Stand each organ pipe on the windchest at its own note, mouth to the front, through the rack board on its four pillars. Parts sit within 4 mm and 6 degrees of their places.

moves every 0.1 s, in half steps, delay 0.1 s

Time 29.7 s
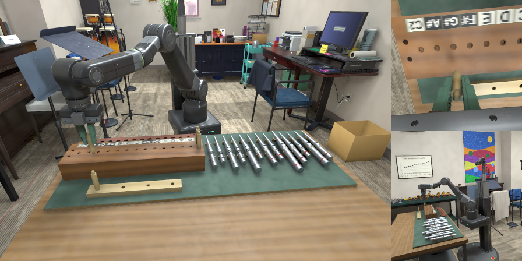C529 R411599409501600500599499511015e467526483

R407500551
R417500547
R431502539
R456514525
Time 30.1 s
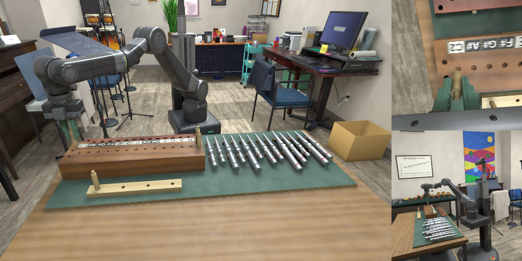C529 R392599419501600500599499511015e457528486

R478522514
R494514506
hold
hold
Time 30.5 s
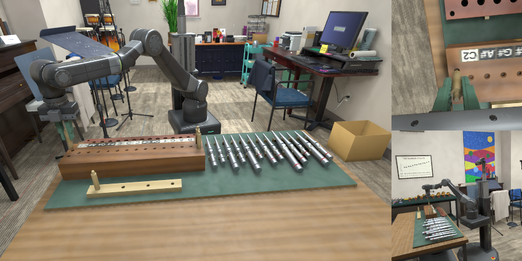C529 R387603421500600500599500511015e453530486

R502498502
R502500502
R502508502
R500516502
R500520502
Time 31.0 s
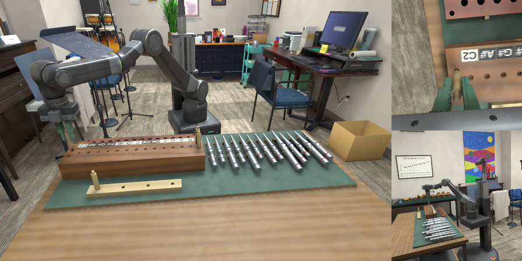C529 R388604421500600500599500511015e453531486

R500518502500500500529
R502512502
hold
hold
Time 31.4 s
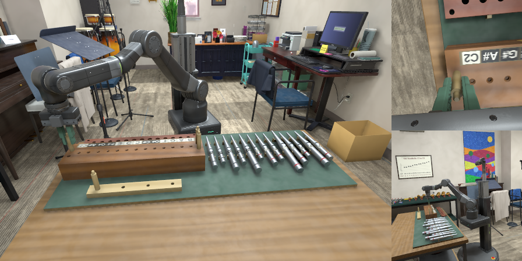C529 R387608421500600500599500511015e452531485

R502500502
hold
R502494502
R502484502
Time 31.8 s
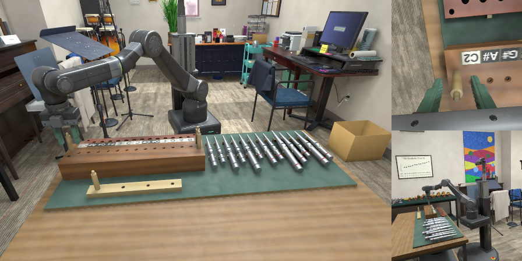C529 R387608421500600500599500511044e452531485

R502468502
R502444502
R504430502
R514436496
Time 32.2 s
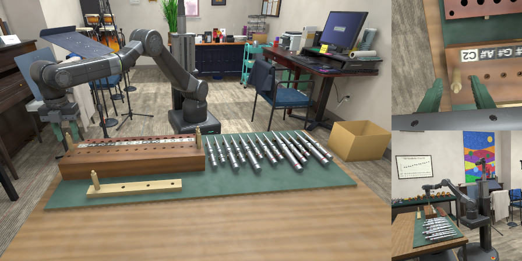C529 R388602421500600500599500511044e453530486

R530456486
R552480473
R571496463
R583504457
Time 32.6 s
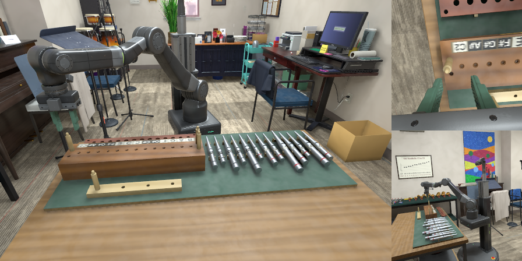C529 R393592418500600500599500511044e457528486

R587504455
R583504457498500500500
R575504461
R556502471
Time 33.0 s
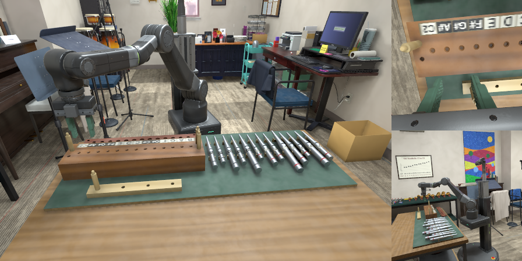C529 R411593408500600500599500510044e466526483

R538502481
R518500492
hold
R502498502
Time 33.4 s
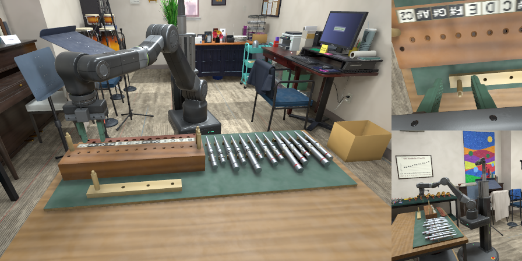C529 R420594403500600500599500510044e470526481

hold
R502500502
R502508494
R504520484
R506538468
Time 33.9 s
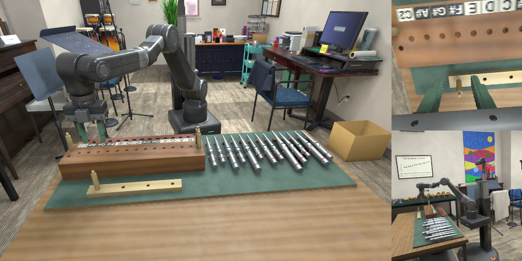C529 R420595402500600500599500510044e470527480

R507552456
R507564448
R507566448
R507564458
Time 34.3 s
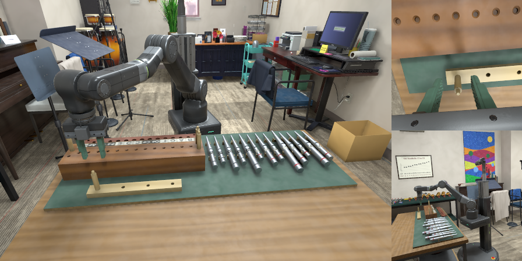C529 R421606393500600500599500510044e469536472

R506556470
R502544484
R502532492
R502516498
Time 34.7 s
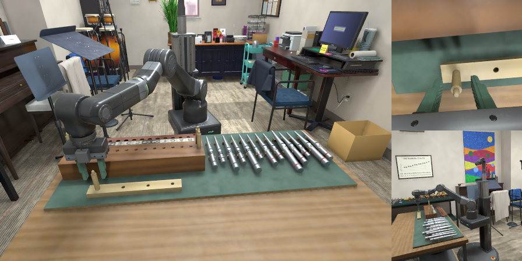C529 R422618386500600500599500511044e468546465

hold
R500496502500500502500
R500498504500500502463
hold
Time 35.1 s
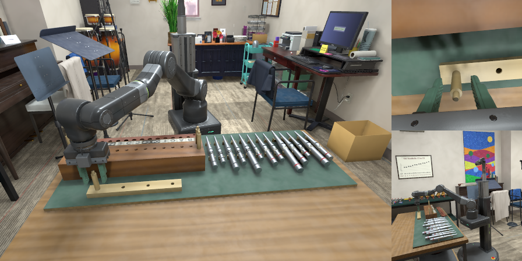C529 R422621385500600500599500511044e468547465

hold
hold
hold
hold
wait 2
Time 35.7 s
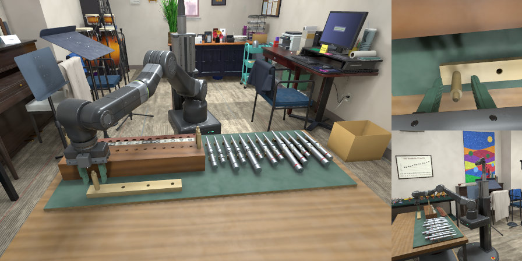C529 R422621385499600500599501511041e468547465

hold
R502498502
R502494502
R502482502
R500464504
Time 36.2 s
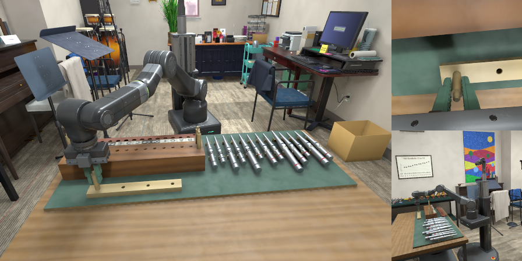C529 R422621385499600500599501511015e468547465

R494440516
R488424530
R477420542
R465428551
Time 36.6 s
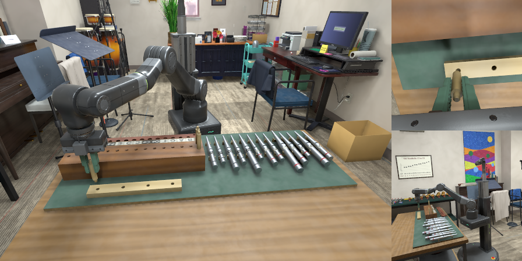C529 R421609388499600500599501510015e468542468

R443452557
R425478559
R413496561
R411500561
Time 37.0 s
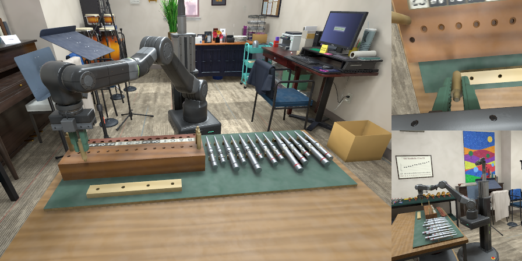C529 R409599399500600500599500511015e463536475

R419500555500500500500
R433504547
R456514531
R478520516
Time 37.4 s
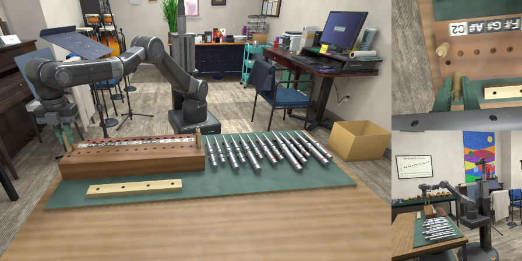C529 R392600410500600500599500511015e454536479

R494514508
R500504504
hold
hold
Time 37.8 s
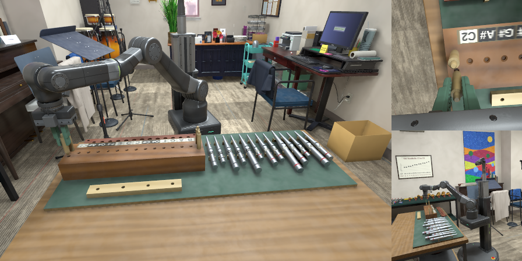C529 R389603412500600500599500511015e452537480

R500508504
R500516504
R500520502
R500518502500500500529
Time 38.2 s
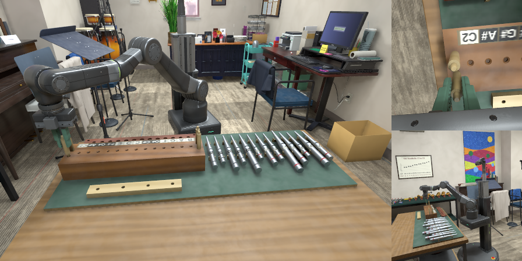C529 R388606412500600500599500511015e452537480

R502512502
hold
hold
hold
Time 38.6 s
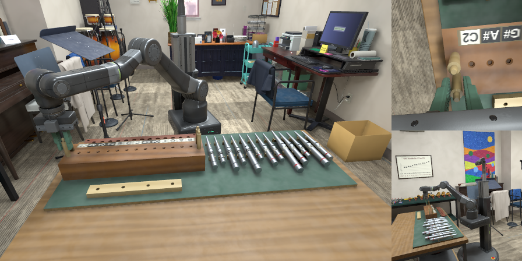C529 R388608412500600500599500511031e452538479

hold
R500494504
R500480504
R502460502
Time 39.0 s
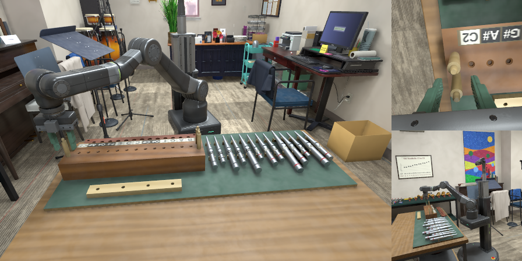C529 R388608412500600500599500511044e452538480

R502436502
R504424506500502500500
R510440514500510500500
R518464522500518500538
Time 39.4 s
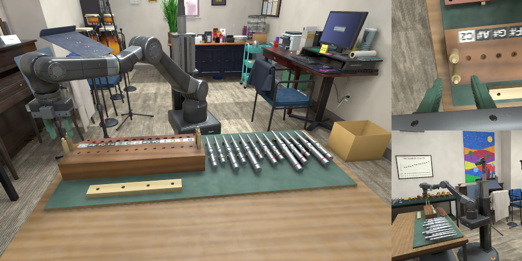C529 R389594413500600500600500509044e452536480

R526482530500526500500
R533492538500534500500
R537498541500538500500
R537500543500540500500
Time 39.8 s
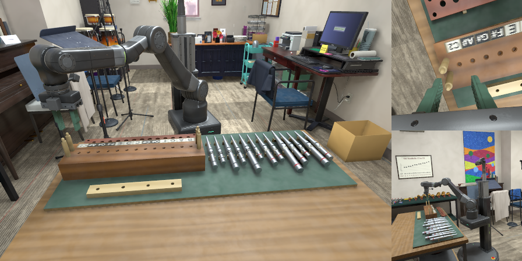C529 R394592419500600500599500488055e457528486

R537500543500540500500
R537498543500540500500
R537498541500538500500
R537498541500538500500
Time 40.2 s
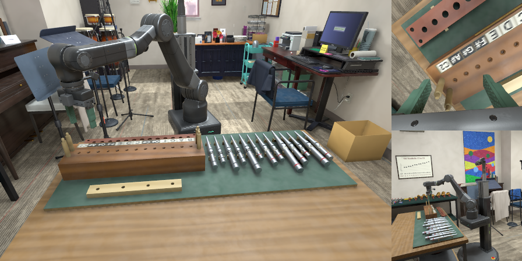C529 R402592428499600500591501459082e463518495

R537500541500540500500
R537500541500540500500
R539498541500538498500
R539498541500538498500
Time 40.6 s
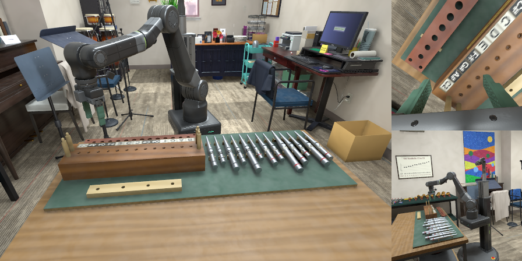C529 R410592436499600500576501435082e469510502

R537500543500538500500
R537500543500540500500
R537498541500540500500
R537498541500538500500
